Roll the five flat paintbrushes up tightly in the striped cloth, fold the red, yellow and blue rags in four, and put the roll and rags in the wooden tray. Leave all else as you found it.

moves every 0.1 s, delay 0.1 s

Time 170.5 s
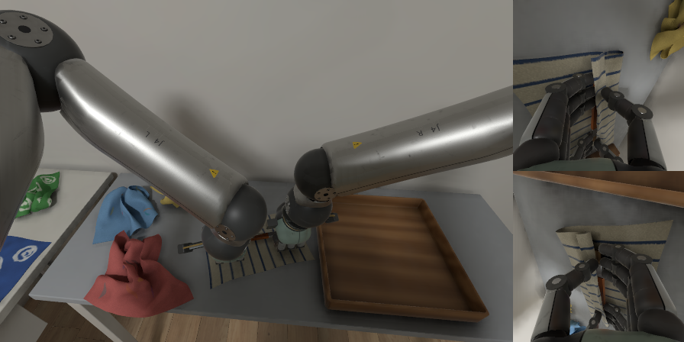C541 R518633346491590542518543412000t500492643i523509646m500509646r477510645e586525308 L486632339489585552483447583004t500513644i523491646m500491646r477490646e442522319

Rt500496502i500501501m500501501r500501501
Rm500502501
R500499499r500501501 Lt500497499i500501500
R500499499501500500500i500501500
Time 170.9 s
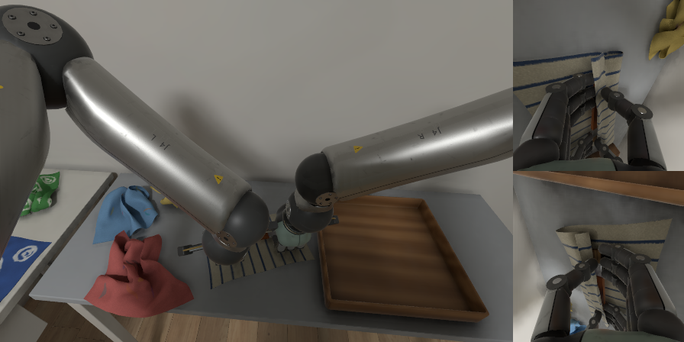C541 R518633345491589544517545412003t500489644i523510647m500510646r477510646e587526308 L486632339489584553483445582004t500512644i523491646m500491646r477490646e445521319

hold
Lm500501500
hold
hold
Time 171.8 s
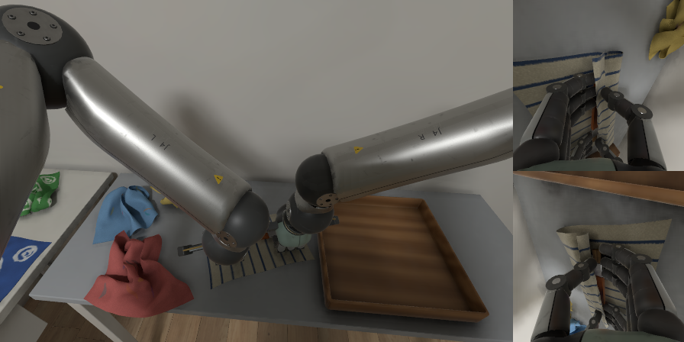C541 R518633345491589544517545413005t500488644i523510647m500511646r477511647e587526308 L486632339489584553483445582003t500512644i523492646m500491646r477491646e445521319

hold
hold
hold
hold
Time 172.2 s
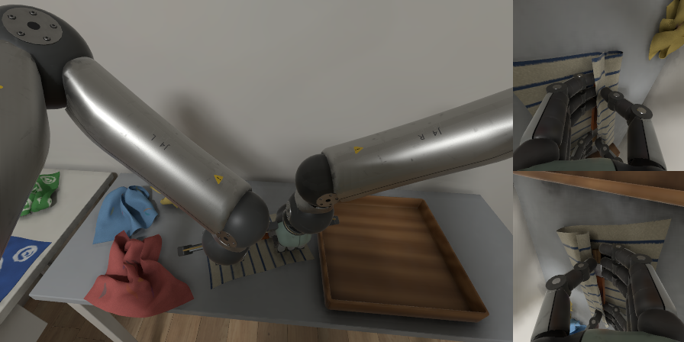C541 R518633345491589544517545413005t500488644i523510647m500511646r477511647e586526308 L486632339489584553483445582003t500512644i523492646m500491646r477491646e445521319

hold
hold
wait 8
R500499498499500500500t500497500i500503500m500502500r500502500 L500499498499500500500
R500498496t500494500i500506500m500506500r500506500 L500498496498500500500t500501500i500498500m500498500r500498500
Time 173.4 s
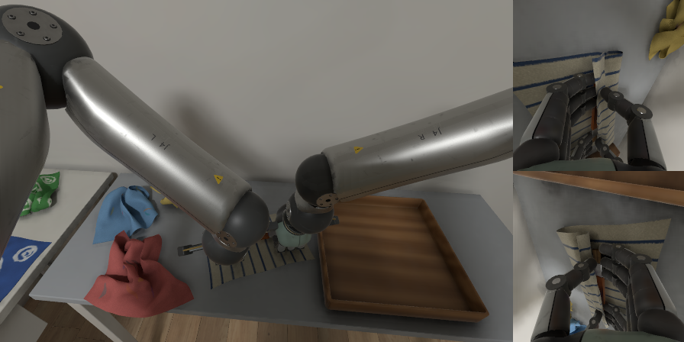C541 R518633345491589544517545413005t500488644i523510647m500511646r477511647e587526308 L486632339489584553483445582003t500512644i523492646m500491646r477491646e445521319

R501495494498500499500t500492500i500507500m500507500r500507500 L500496494496500499500t500505501i500493501m500493501r500494501
R501494491495500498500 L501495491493500499500t500508502i500491501m500491501r500491501
R501494490494500498500i500503500 L501494490492501498500i500492501
R502495490493500499500 L502495490492500498500t500505501
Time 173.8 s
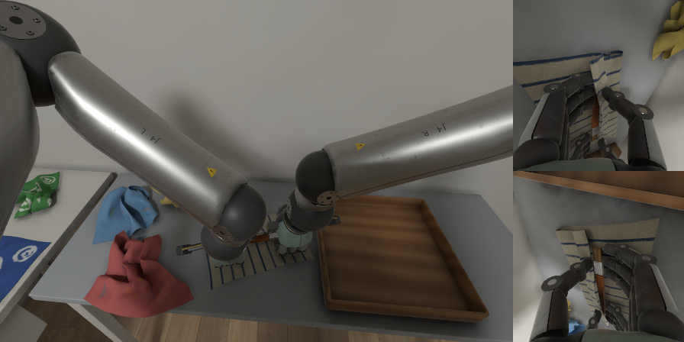C541 R519631343492591540518541411017t500482645i523517646m500517646r477517647e587524307 L486631336490587548483451585011t500515644i523487647m500486647r477486646e442520318

R502496490493500499500 L502496490491500498500i500498500
R502497491493500499500 L502497491491500499500
R501497492494500499500 L501498492491500499500
R501497492494500499500 L502498492491500498500
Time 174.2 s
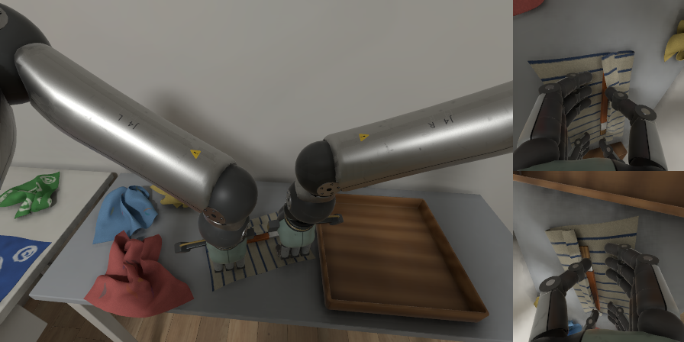C541 R520630339493595531519532407020t500480645i523518646m500518646r477518647e587523307 L487629332492593537482462591019t500520645i523482647m500482647r477482647e435519317

R501498492494500498500 L501498493491500498500
R501498492494500498500 L501498493491500498500
R501499494496500499500 L501499494493500499500
R501499496498500500500 L501499496496500499500
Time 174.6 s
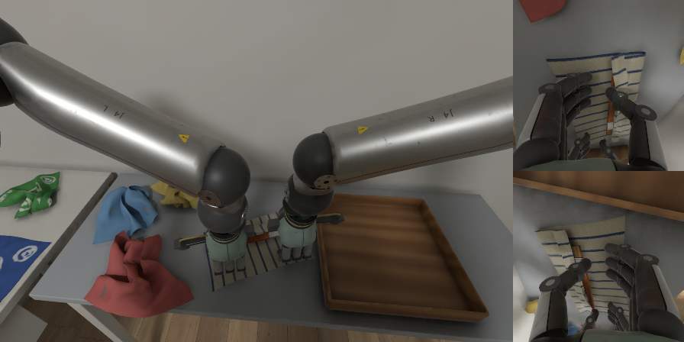C541 R520629336496597523519523405020t500480645i523518646m500518646r477518647e587522306 L487629329495597524481476595020t500520645i523482647m500482647r477482647e429520317

R501499497499500500500
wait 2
L500499499
R500500500
L500499500
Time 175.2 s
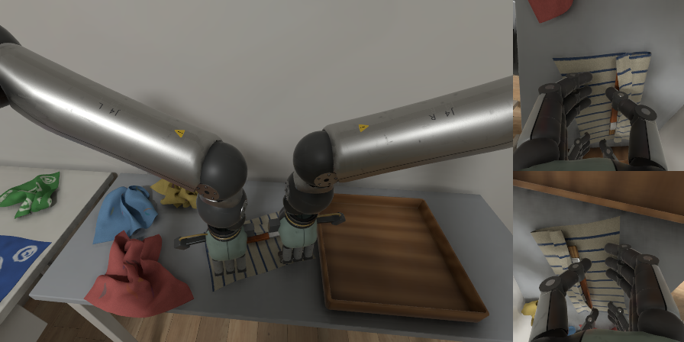C541 R520629335496598521519521404020t500480645i523518646m500518646r477518647e587522306 L488629328496598520481479596020t500520645i523482647m500482647r477482647e428521317

R501500501 L501499501 B498500500
R501499502 L501499502 B496501500
R502499503 L501499503 B495501500
R502499504500500500500 L501499504 B494501500
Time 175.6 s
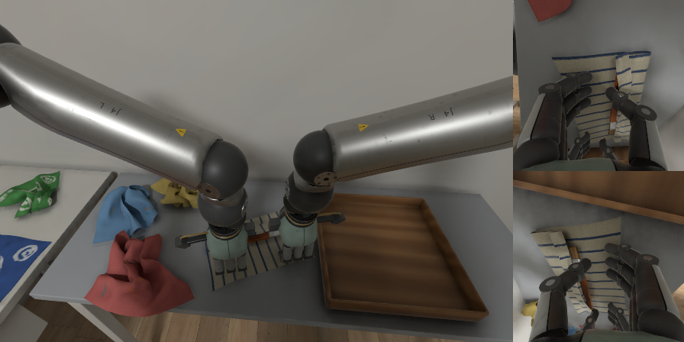C541 R521629335496598520519521404020t500480645i523518646m500518646r477518647e587522306 L488629329496598520481479596020t500520645i523482647m500482647r477482647e428521316

R502499506 L502500506 B493502500
R503499507 L503500507 B492502500
R503499508e499499500 L503499508 B491502500
R503499509 L504499509 B489503500
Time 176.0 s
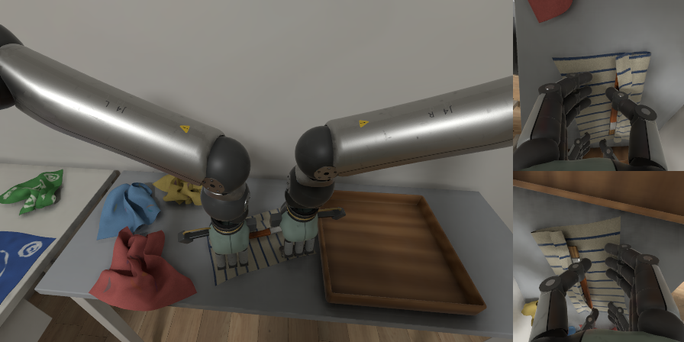C541 R522629338496598520519521404020t500480645i523518646m500518646r477518647e588522306 L489629332496598520481479596020t500520645i523482647m500482647r477482647e429521317

R503499510 L504499510 B488503500
R504500510 L504499511e505500501 B488503500
R505499512 L504499512e506500501 B487503500
R505499513 L505499513e505501501 B486503500
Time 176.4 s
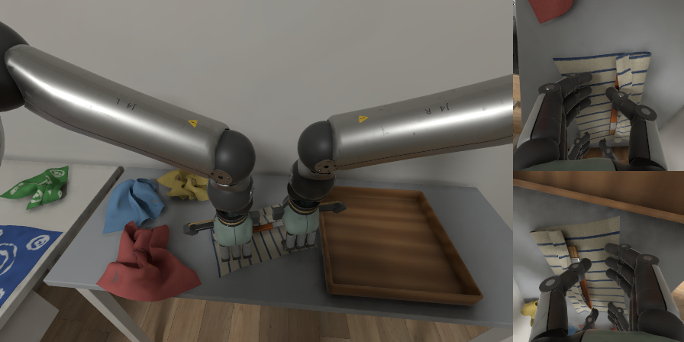C541 R523629343496598520520521404020t500480645i523518646m500518646r477518647e588523306 L490629337496598520481479596020t500520645i523482647m500482647r477482647e430521318

R504499513 L505500513 B485503501
R504499513 L505499513 B485504501
R505499514 L504499514 B484504500
R505499515 L504499515 B484504500
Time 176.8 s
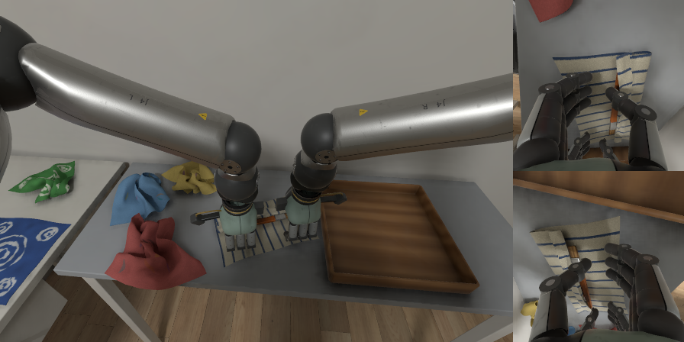C541 R525629349496598520519521404020t500480645i523518646m500518646r477518647e588523307 L492629343496598520481479596020t500520645i523482647m500482647r477482647e432522318

R505499514 L505499515 B484503500
R505499513 L506499514 B484503500
R506500515500500500500 L506500515 B483504500
R505499515 L505499514 B483504500
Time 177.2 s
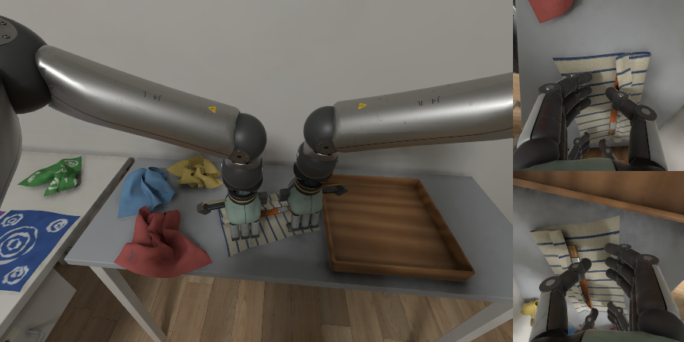C541 R527629356496598520520521404020t500480645i523518646m500518646r477518647e588524307 L494629350496598520481480596020t500520645i523482647m500482647r477482647e435523319

R504499514 L504499514 B484504500
R505499514 L505499514 B484504500
R505499514 L506499514 B485504500
R505499513 L505499514 B485503500
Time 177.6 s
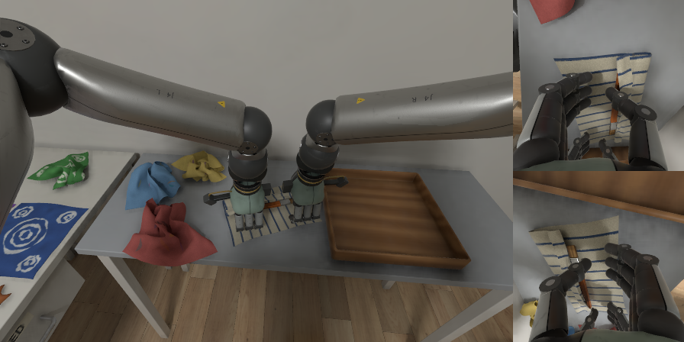C541 R530629363496598520520521404020t500480645i523518646m500518646r477518647e587526308 L497629356496598520481480596020t500520645i523482647m500482647r477482647e438524320

R504499512e492501503 L504499513 B486503500
R504499512 L504499511 B487503500
R504499511 L504499511 B488503500
R504500510 L503499511 B488503501
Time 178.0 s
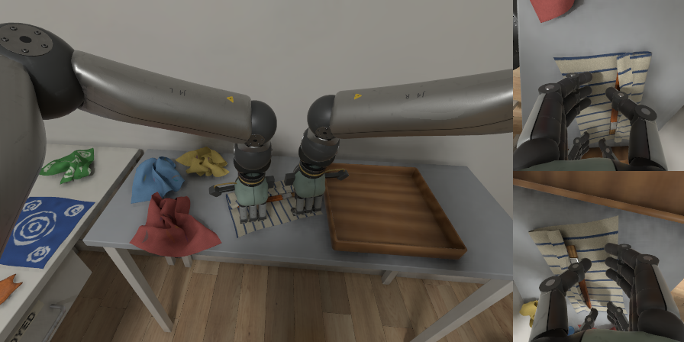C541 R531629369496598520520521404020t500480645i523518646m500518646r477518647e585526308 L498629362496598520481480596020t500520645i523482647m500482647r477482647e441525320

R503499509 L503499509 B489502501
R502499508 L503499507 B490502500
R503499507 L503499507e509500500 B492502500
R503500506 L502500506 B493502500
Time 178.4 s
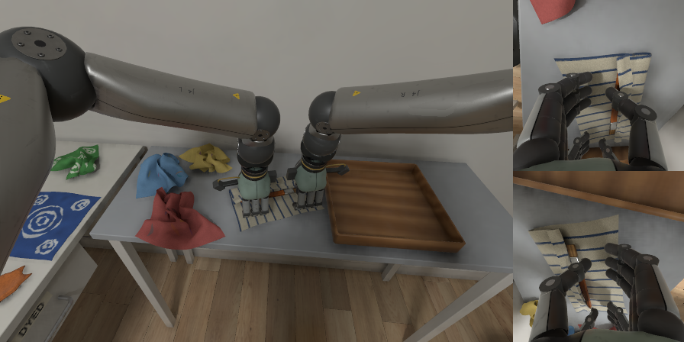C541 R533629373496598520520521404020t500480645i523518646m500518646r477518647e584527309 L500629367496598520481480596020t500520645i523482647m500482647r477482647e443526321

R501499505 L501499505 B494501500
R501499503 L501499503 B495501500
R501499501 L501499502
B498501500
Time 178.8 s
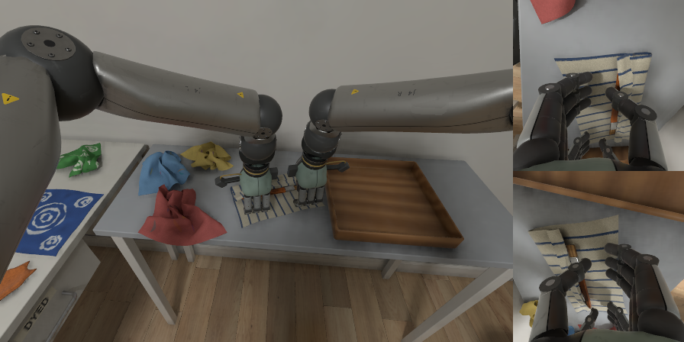C541 R533629376496598520520521404020t500480645i523518646m500518646r477518647e583527309 L501629369496598520481480596020t500520645i523482647m500482647r477482647e445526321

R500500500
hold
hold
hold
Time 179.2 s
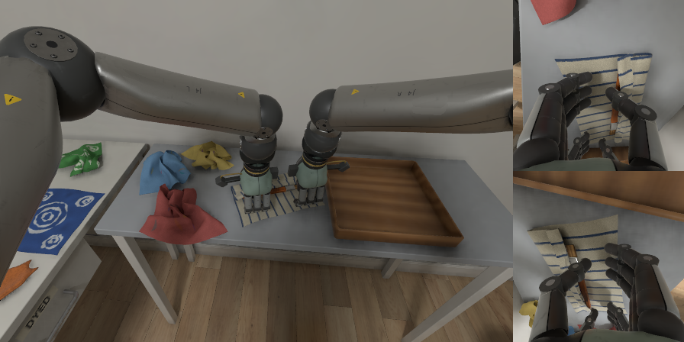C541 R534629376496598520520521404020t500480645i523518646m500518646r477518647e583528309 L501629369496598520481480596020t500520645i523482647m500482647r477482647e446526321

R500499500500499500500 L500500499500499500500
R500500501500498500500 L500500499500498500500
R501501503499496500500 L501501498499496500500
R501501505498494500500 L501502498499494500500
R501501506498493500500 L502502498499493499500
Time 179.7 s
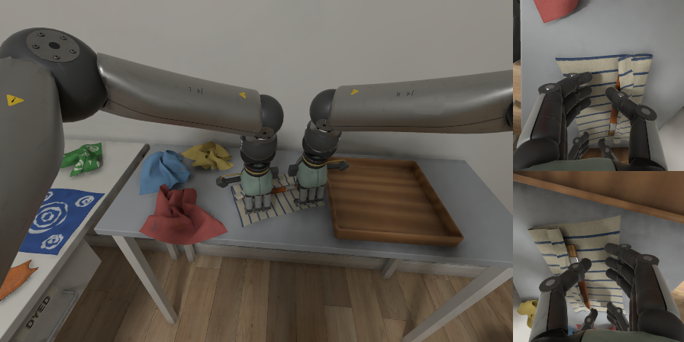C541 R534630377495598520523520405020t500480645i523518646m500518646r477518647e583528310 L501629369495598519478480595020t500520645i523482647m500482647r477482647e446527321

R501502506499493499500 L502502498499493499500
R501504504499495499500 L501503498499494500500
R500505502500497500500 L501504498499497500500
R500504501 L500504498
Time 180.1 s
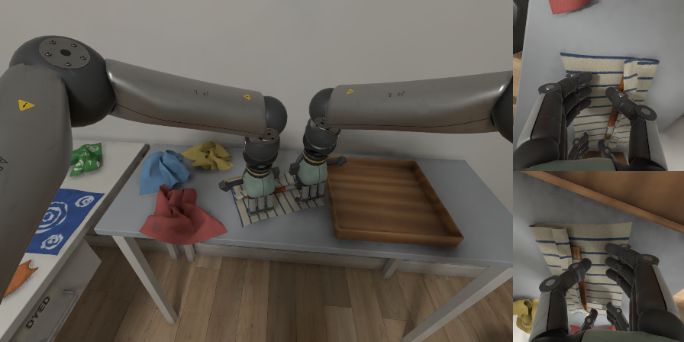C541 R534631380495598517532517407020t500480645i523518646m500518646r477518647e580529311 L502631369494598517468482593020t500520645i523482647m500482647r477482647e448529321

R500503500 L500503499500499500500
hold
hold
hold
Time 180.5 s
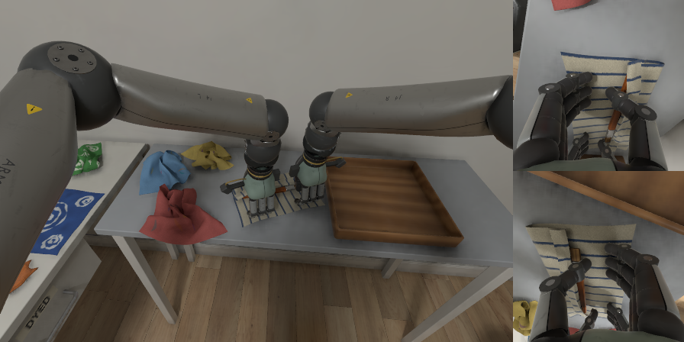C541 R534633380494598517533518407020t500480645i523518646m500518646r477518647e580530311 L502632369494598516466483593020t500520645i523482647m500482647r477482647e449530322

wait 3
R500500499 L499500499
L499501499
R500501499
L500502499
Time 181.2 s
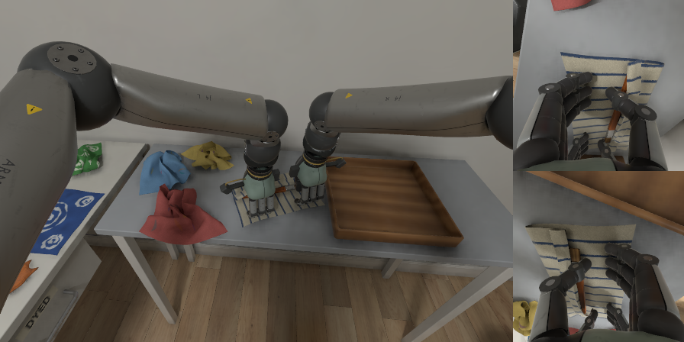C541 R534633380494598517533518407020t500480645i523518646m500518646r477518647e580531311 L502633369494598516466483593019t500520645i523482647m500483647r477482646e448530322

R500502499 Lm500499500
L499501499i500499500
R500501500
Lm500498500
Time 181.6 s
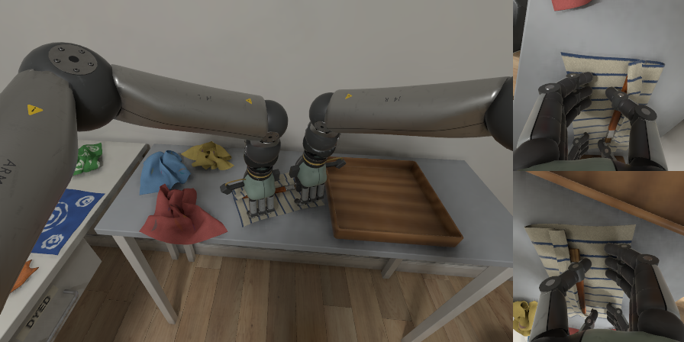C541 R534633381494598517533518407020t500480645i523517646m500517646r477517646e580531312 L502633369494598516466483593019t500520645i523483646m500483646r477483646e448530322

Ri500501501
Rm500501501r500502501
Lr500498501
Ri500502501 Li500498501
Lm500499501
hold
Rm500501500
hold
Rm500502500 Lr500498501
hold
R500501498r500502500
R500502496499500499500i500502500 L499502498500501500500
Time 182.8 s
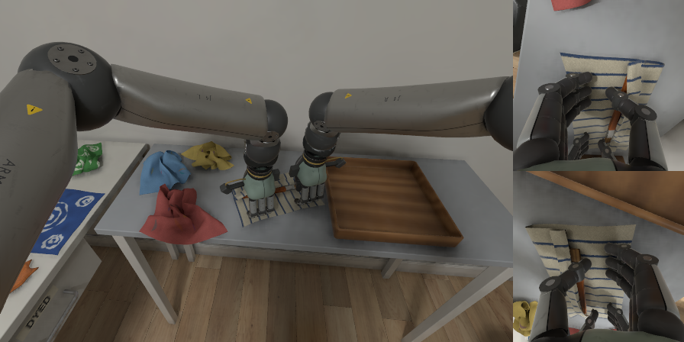C541 R534633381494598517533518407021t500480645i523518647m500518646r477518647e580531312 L502633369494598516466483593020t500520645i523482647m500482647r477482647e448530322

R500502494499501499500 L499502497500502500500
R500501491500502500500m500501501 L498501495500503500500
R500501489500503500500i500503501r500503501 L498501493500504500500r500497501
R500502487500504500500 L499502492500505500500
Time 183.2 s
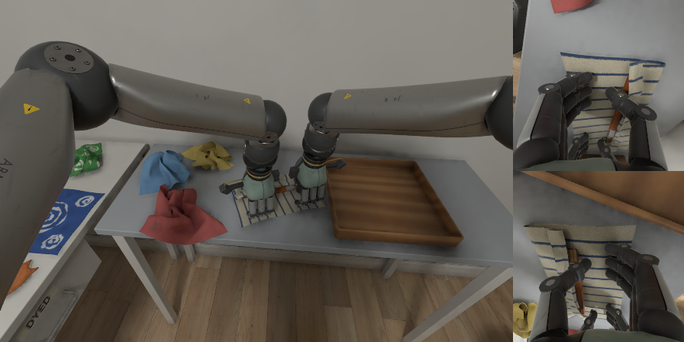C541 R534633379495599516532517407020t500480645i523518646m500518646r477517646e580530311 L502633368495599516469483593020t500520645i523482647m500482647r477483647e447530322

R500502486500505500500 L499502491500505500500i500498500
R500503485500505500500 L498502491500505500500
R500503485500505500500r500503501 L498502491500505501500m500498501
R500503485500505500500m500503501r500503502 L498503491500505501500
